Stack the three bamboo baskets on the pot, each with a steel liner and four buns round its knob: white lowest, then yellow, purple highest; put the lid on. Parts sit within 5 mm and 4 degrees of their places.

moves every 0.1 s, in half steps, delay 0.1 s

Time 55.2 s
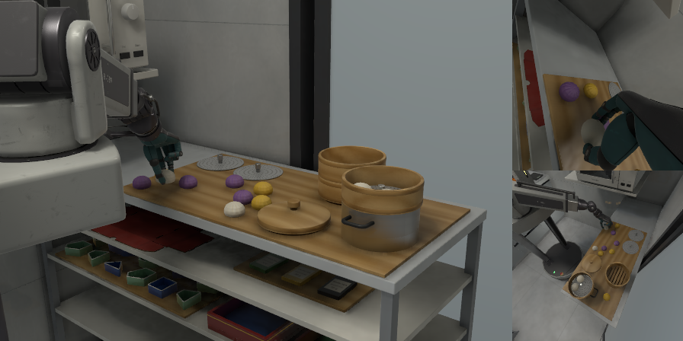C518 R440616602522598498512500599040t515519622i524574623m506573623r492530573l482531566e428557551

Rt500501500r500500501l500500502
Rr500500501
hold
Rr500500501l501501502
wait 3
R522494494
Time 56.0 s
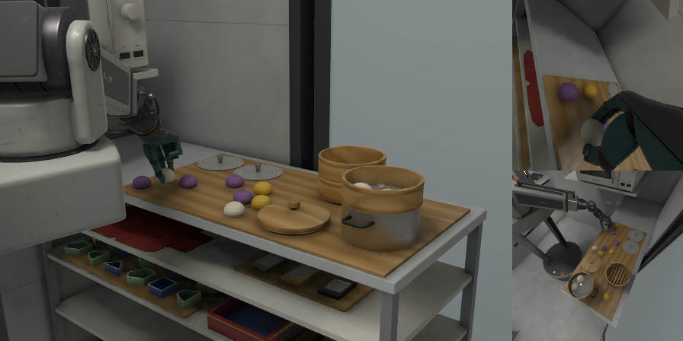C518 R440615602522598498512500599040t515518622i524574623m506573623r492531576l482532569e428557551

R543486484500498500500
R568480475
R585476470500498500500
R594474465500496500500
R597472462500496500500
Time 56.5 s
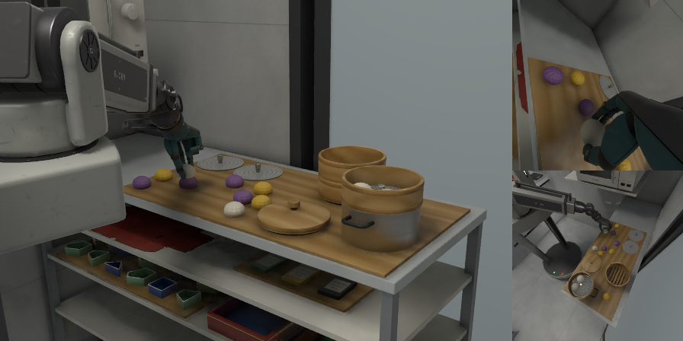C518 R455610596522598498510500599040t515518622i524574623m506573623r492531576l482532569e439554547

R601472462500496500500
R601470462500496500500
R601472462499494498500
R601472460499494498500
R600472458499496498500
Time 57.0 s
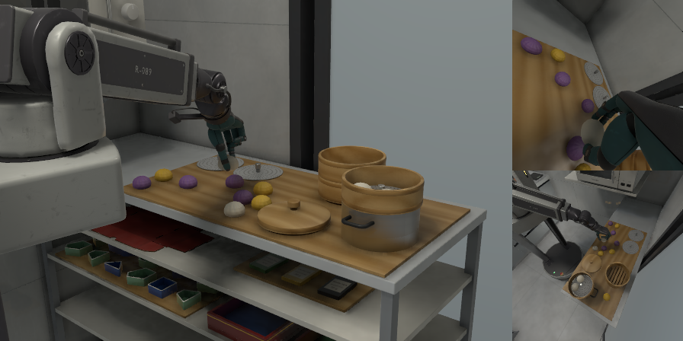C518 R482603586522598499505500600040t515518622i524573623m506573623r492531576l482532569e461547537

R598472455499496498500
R596470456500494500500
R595470454500494500500
R596470449499494498500
R595472448497496499500
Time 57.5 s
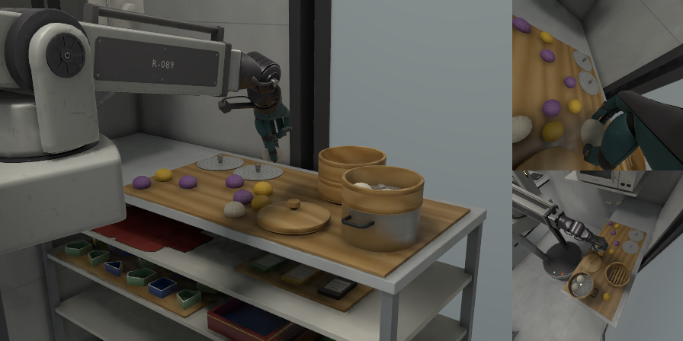C518 R509594573522598501500499600040t515518622i524573623m506573623r492531576l482532569e484541528

R592472447498496501500
R591472445500494500500
R590472443499494498500
R590470441499496498500
R587472440500496500500
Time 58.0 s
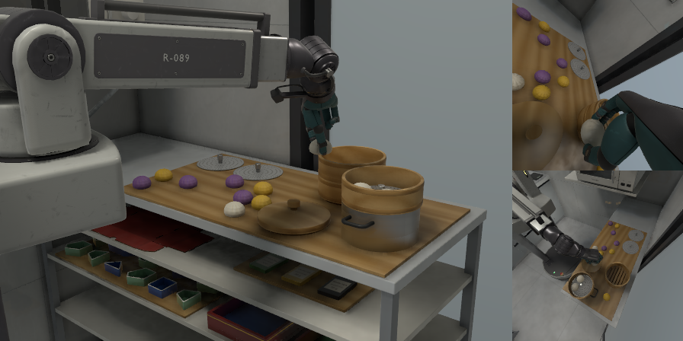C518 R533587558522598502495500600040t515518622i524573623m506573623r492531576l482532569e506535516

R587472440500496500500
R586472438497496499500
R588472437497496499500
R588478437500496500500
R583490442500496500500
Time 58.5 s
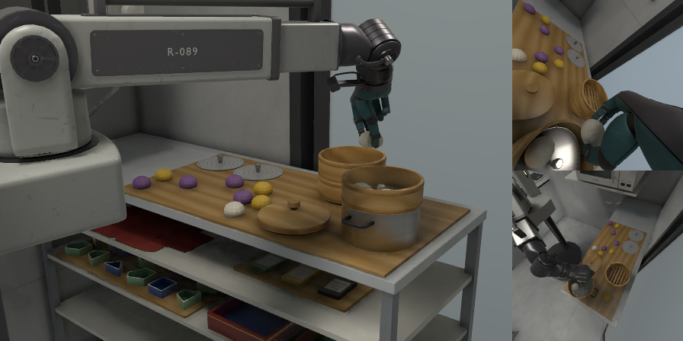C518 R557579541522598502490500600040t515518622i524573623m506573623r492531576l482532569e528528504

R565522455
R543552469499498498500
R524554485499498498500
R509542496
R500522500
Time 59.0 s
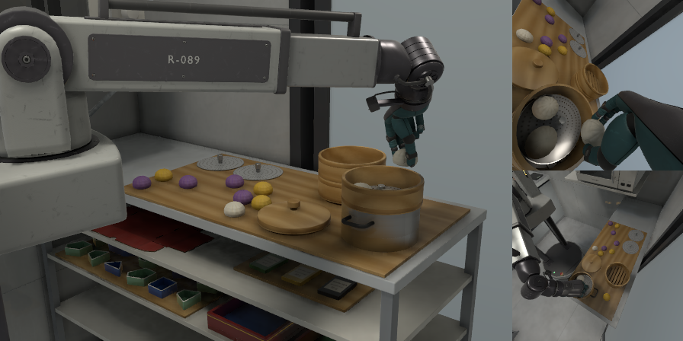C518 R570587532522598503488499599040t515518622i524573623m506573623r492531576l482532569e542534495

R500506500
R500500500
hold
hold
hold
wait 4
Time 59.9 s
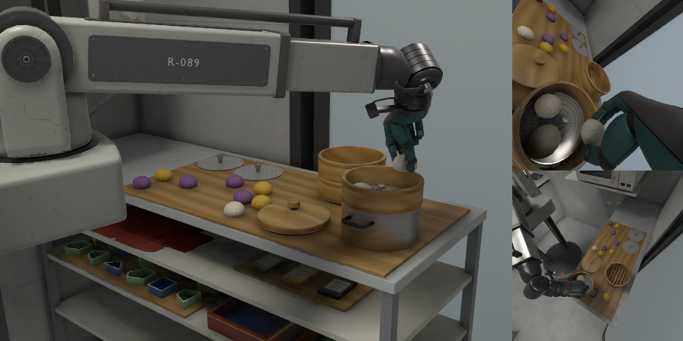C518 R569589532522598503488500599040t515518622i524573623m506573623r492531576l482532569e542536495

hold
R499518503
R497536503
R498548501
R500552500r499500500
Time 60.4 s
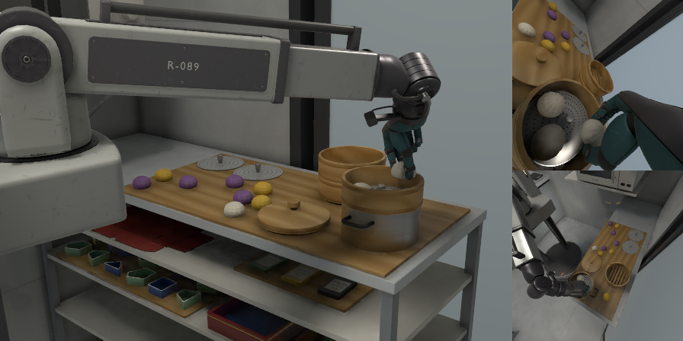C518 R569594532522598503488500599040t515518622i524573623m506573623r492531576l482532569e542540495

R501544502t500501500i500501500m500501500
R501532502t500498500i500504500m500504500r500501501l500501502
R500518500t500497500i500506500m500506500
Ri500505500m500505500
Rt500498500
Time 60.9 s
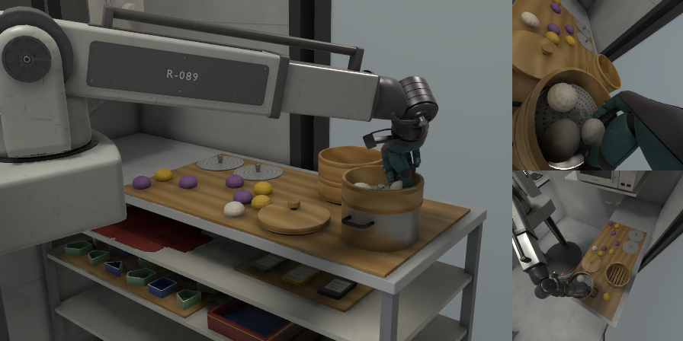C518 R569603532522598503488500599047t515516622i524578623m506578623r492532578l482532570e542548496

Rt500499500
Rm500501500
R500496500
R497480499
R493460499t500498500i500502500m500502500
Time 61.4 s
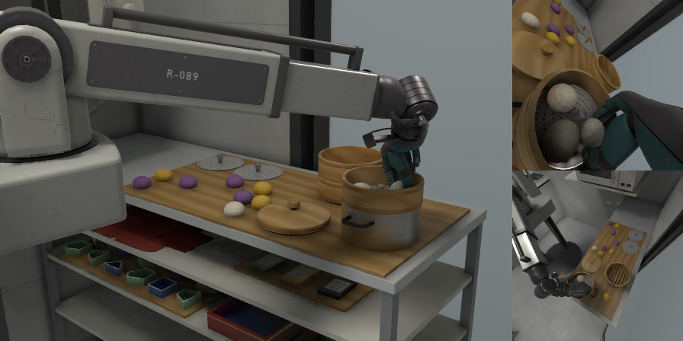C518 R569602532522598503488500599050t515515622i524580623m506580623r492532578l482532570e542548496

R489438501499498503500t500497500i500504500m500504500
R486420502
R469418510501498506500
R449428519502496508500
R430464530500494509500
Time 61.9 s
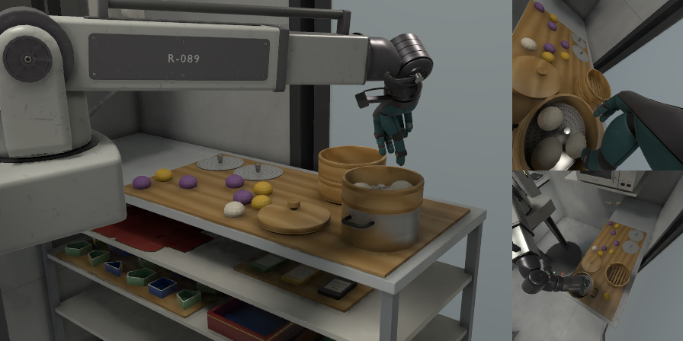C518 R562583534519598503486499599057t514512622i524584623m506584623r492532578l482532570e538533496

R417500536500494509500
R410520539501494511500
R409528537501494513500
R411532537501494513500
R413532536501494513500
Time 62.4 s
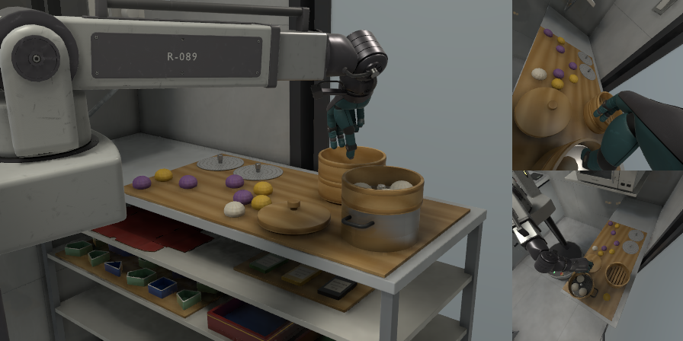C518 R538585543510599504481498598057t515512622i524584623m506584623r492532578l482532570e522532503

R412530538500494513500
R412530538500494513500
R411532537501494513500
R411532537501494511500
R412530538501494511500
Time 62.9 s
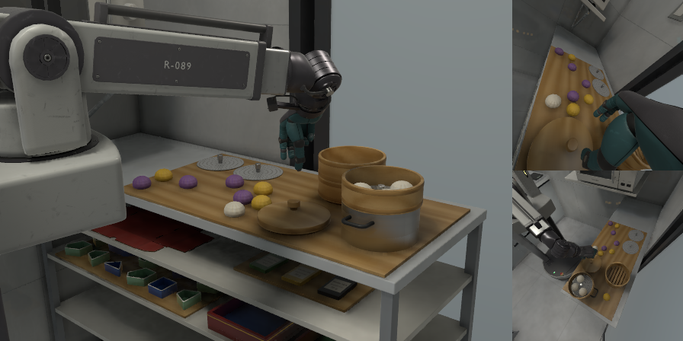C518 R513594554499600504476496597057t515512622i524584623m506584623r492532578l482532570e506540511

R412530538501494511500
R413532536502496510500
R417534534502496508500
R432542529
R452552520
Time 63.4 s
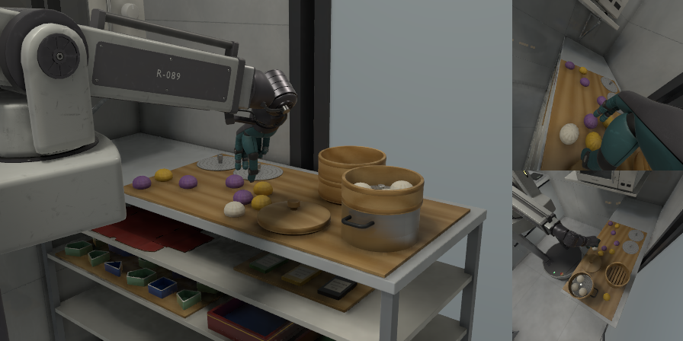C518 R489603564491600504472494596057t515512622i524584623m506584623r492532578l482532570e490547519

R476548509501500502500
R493536503
R501520502
hold
hold
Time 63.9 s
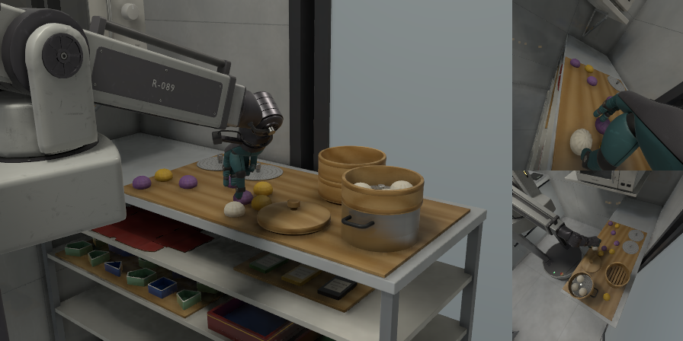C518 R484612566490599504472493596057t515512622i524584623m506584623r492532578l482532570e484556521

hold
R502514499
R502532499
R502544499
R502546499t500502500m500498500
R503540501t500505500i500497500m500495500
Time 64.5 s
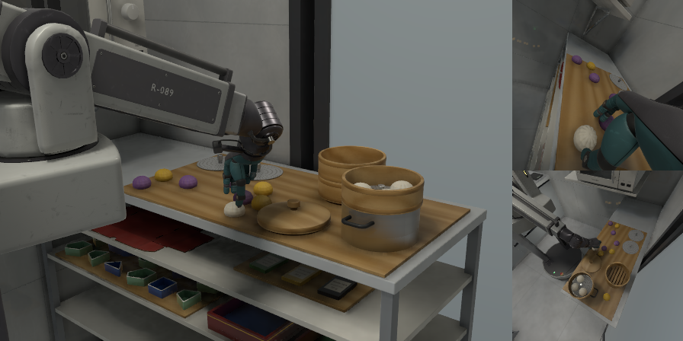C518 R484618566490599504472493596057t515512622i524584623m506584623r492532578l482532570e485561521

R503528501i500493500
R502512499i500497500m500495500
Ri500498500m500496500
R502500499i500497500
Rt500501500i500497500m500498500
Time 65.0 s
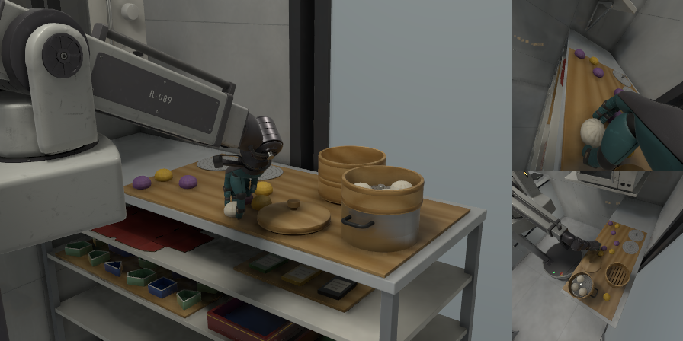C518 R484625566490599504472493596047t515517622i524579623m506578623r492532578l482532570e485566522

Rt500502500i500497500
Rt501500500i499497500
Rt500502500i499496500m500498500r500499498l501499499
Rm500497500r500499496l501499498
R502492499t500503500i500497500l501499497
R502480499i500497500m500497500r500499497
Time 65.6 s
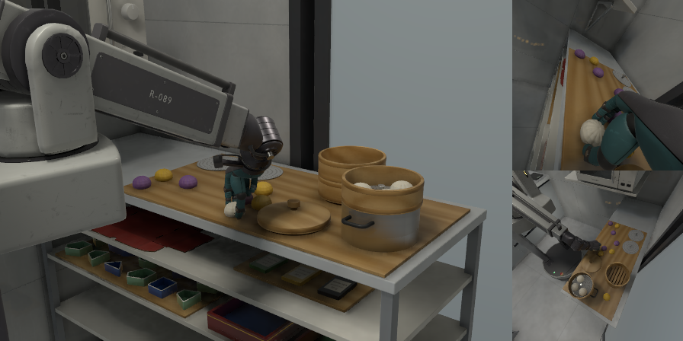C518 R484624566491599504472493596041t515518622i523574623m506574623r492531576l482532569e485566522

R502468499
R502462499t500503500m500498500
R502466499i500498500m500498500l500501501
R503474501r500500501
R503486501i500497500m500498500l500501502
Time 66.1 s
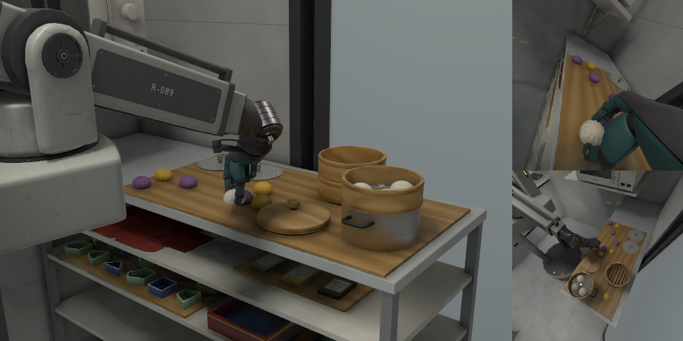C518 R484616566491599504472493596037t515519622i524572623m506572623r492530574l482531567e484560521

Rt500503499
R502498499
Ri500497499m500498499r499500500
Rt500503500m500498500
Rr500500501
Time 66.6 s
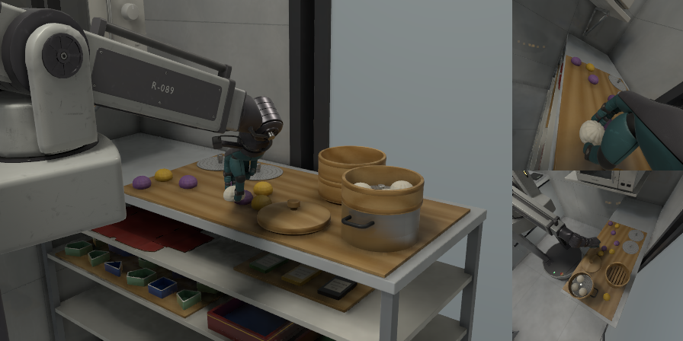C518 R484615566491599504472493596035t515520622i524570623m506570623r492530576l482532568e484558521

Rl501500501
Ri500499500
R504500500
R519492498500506500500
R538484496500514500500
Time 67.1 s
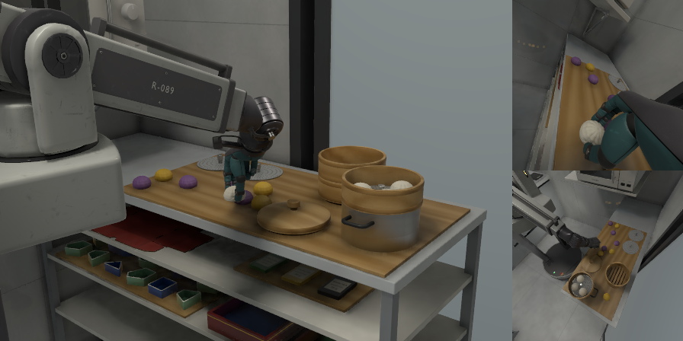C518 R484615566491599504472493596035t515520622i524570623m506570623r492530577l482532569e485558521

R554476493500522500500
R565472492500530500500
R568470491500534500500
R568468491500536500500
R565470492500538500500
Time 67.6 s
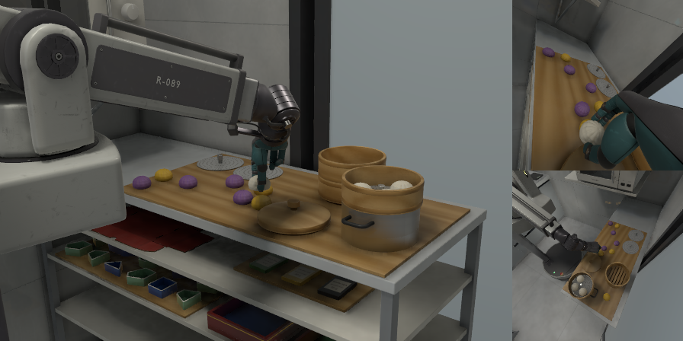C518 R500607564492599507497493600035t515520622i524570623m506570623r492530577l482532569e491553517

R563472493500538500500
R558474493500536500500
R558474491499536498500
R557474489499538498500
R554474488500538500500
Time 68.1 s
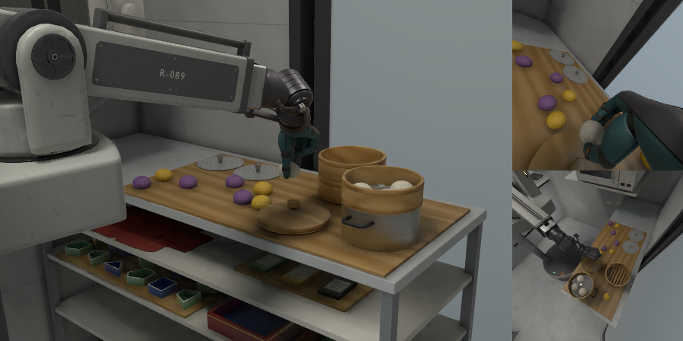C518 R516600562494599509532493594034t515520622i524570623m506570623r492530577l482532569e495547515

R551474487500538500500
R550474484499538498500
R550474484499536498500
R549472482499536498500
R548472480499538498500
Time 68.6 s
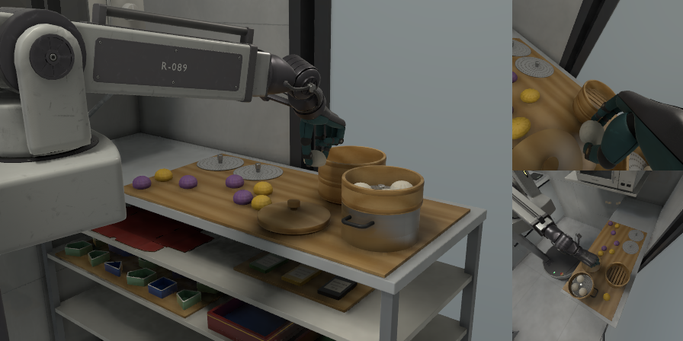C518 R530592558498599510563493577034t515520622i524570623m506570623r492530577l482532569e498541513

R547472478500538500500
R548472476500536500500
R547472474499536498500
R548470471499538498500
R549468468498538501500
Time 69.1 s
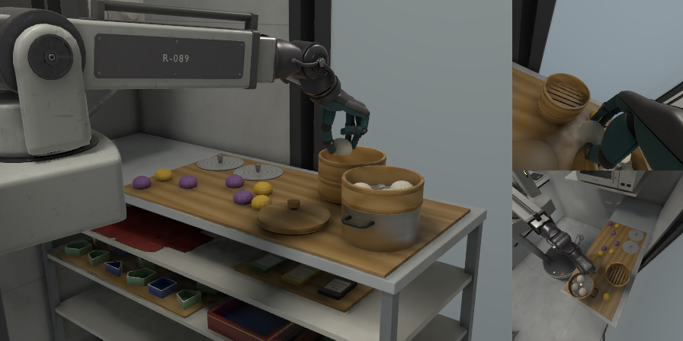C518 R543584551502599511586493551034t515520622i524570623m506570623r492530577l482532569e500534513

R555474466498538501500
R558486464499536498500
R548512471499534498500
R534540478498530501500
R518548487498522501500
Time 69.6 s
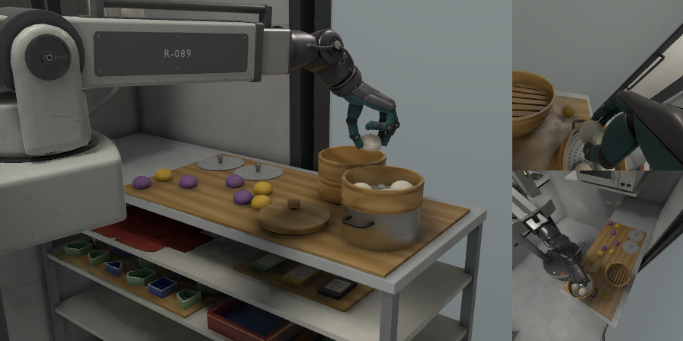C518 R556582543505599510598493519034t515520622i524570623m506570623r492530577l482532569e507531514

R507542497497516499500
R502524499
R500508500500502500500
hold
hold
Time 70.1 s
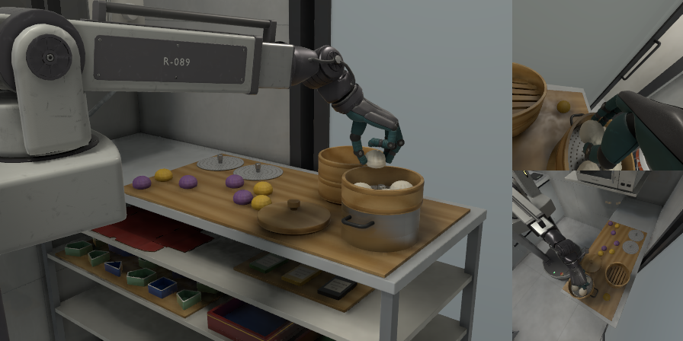C518 R558589542506599509599493510034t515520622i524570623m506570623r492530577l482532569e508538516

hold
hold
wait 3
R504518498
R504536498
R504548498
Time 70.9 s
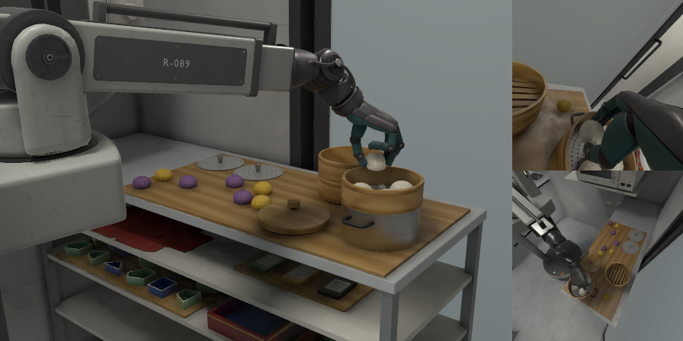C518 R558592541506599509599493510034t515520622i524570623m506570623r492530577l482532569e508539516

R502552499
R502544499t500501499i500501500m500502499l500500501
R502532499t500498499i500506500m500506499r499501501
R502518499t500496500i500509500m500509500l500501502
Rt500496500i500508500m500508500
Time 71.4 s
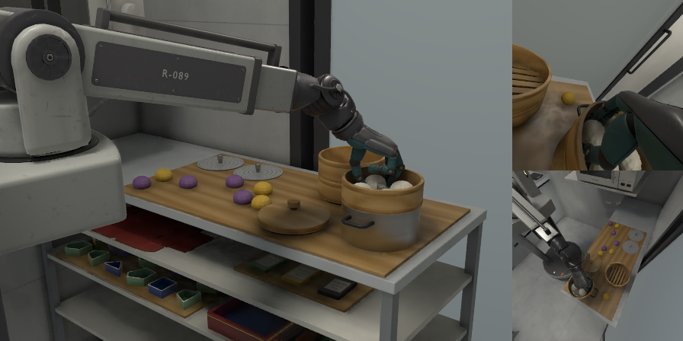C518 R558603541506599509599493510040t515518622i524574623m506574623r491531578l482532570e509549516

Rt501497500m500504500
hold
R500498500
R499482498
R498464496t500501500
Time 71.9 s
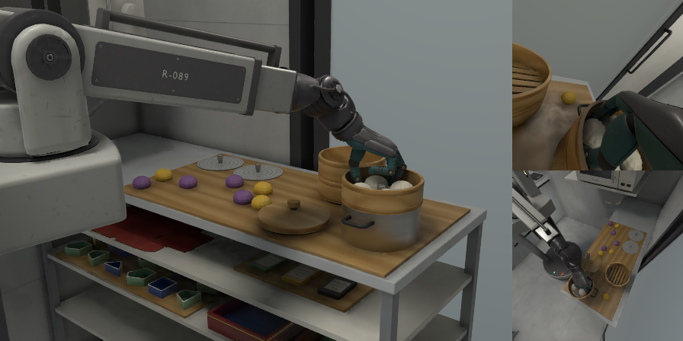C518 R558602541506599509599493510050t515515622i524580623m506579623r491532579l481532571e509549516

R500450496
R500446496i500499500
R501454497
R500468500
R500484500
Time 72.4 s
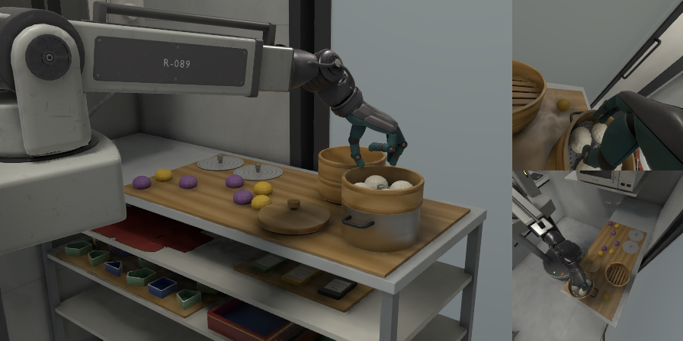C518 R558590540506599509599493510048t515516622i524579623m506579623r491532579l481532571e508539515

R502494499
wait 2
Rt500499500
Rt500497501i499504500m500502501r500500501
Rt500489501i499512499m499508501r499503513l500501505
Rt500481501i498519497m499517501r497520534l497512523
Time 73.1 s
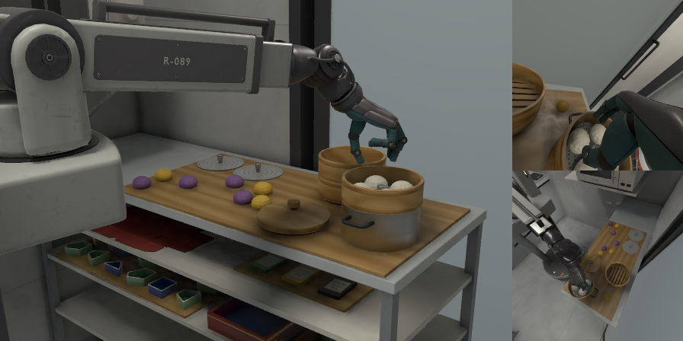C518 R557588540506599509599493510052t515514622i524581623m506581623r491532579l481533571e508537515

Rt500480500i498520496m498521500r497554541l492538534
Rt500484499m498518499r497569526l489559524
Rr499553508l491556506
Rr500524498l498531496
Rr500507499l501514494
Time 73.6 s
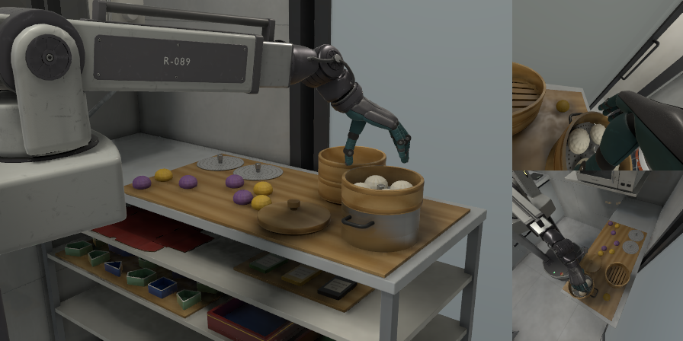C518 R557588540506599509599493510093t515491622i521603619m504605623r487600621l470593603e508537515

R501498502t500501500i500499501m500499500r500501499l502501500
R498484510t500505500i500496502m500495500r500496499l500497502
R493472523498500501500t500509500i500493502m500491500r500492499l500494503
R482482552t500511500i500491503m500489500r500490500l500494503
R471498580497500499500t500511500i500490503m500489500r500490500l501493503
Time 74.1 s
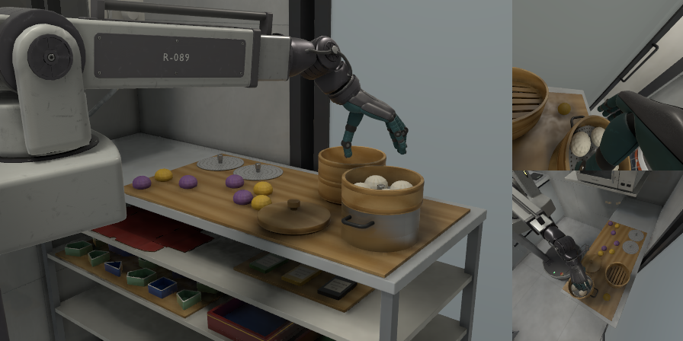C518 R556585544506600508599493510087t515497622i521598621m504599623r487597619l472594602e507534517

R464508594496498500500t500511500i500491502m500489500r500489500l501492503
R462512599496498500500t500510500i500491501m500489500r500489500l500491503
R461514602496500500500t500509500i500490501m500489500r500489500l500490503
R461512602496500500500t500507500i500490500m500489500r500489500l500490502
R460512600496498500500t500506500i500489500m500489500r500489500l500489502
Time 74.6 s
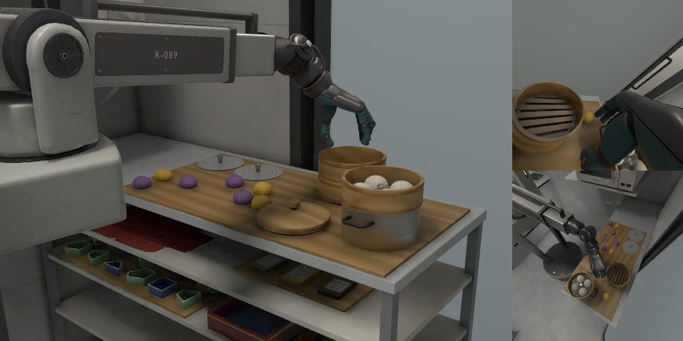C518 R546587570507600504599493510055t515512622i521583623m504582623r487580620l472581607e500536541

R461512597t500506500m500489500l500496501
R465512591498498501500t500506500i500492500m500494500r500495500l500495500
R472514577t500507500i500494500m500495500r500496500l500497500
R483522550t500508500i500494500
R493526523500500500500t500501499i500495499
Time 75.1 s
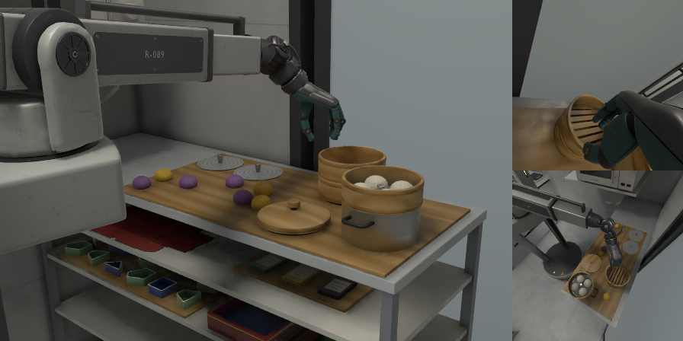C518 R536591594507600501599493512033t515521622i521570623m504569623r487570620l472571608e493539565

R497518508t500505498i500494499m500497499
Rt500503500i499500500m500500499
Rt500504499i499500500m500499499
Rt500507499i500498500m500499500
R503502497t499500500i500501500m500501500
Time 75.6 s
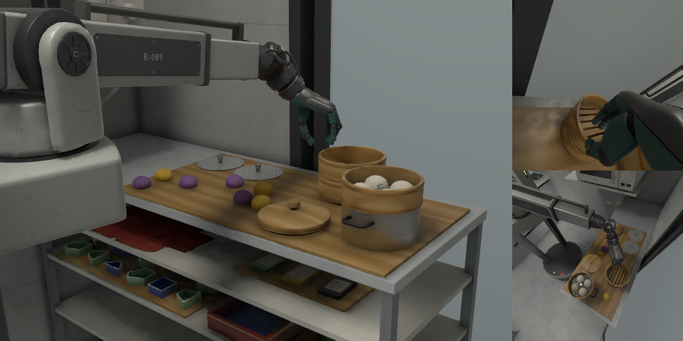C518 R535594596507600501599493512025t516527621i520566623m504567622r487568620l472571608e492542568

R502516495m500501501
R502534495
R502550495
R503554497
R501546497
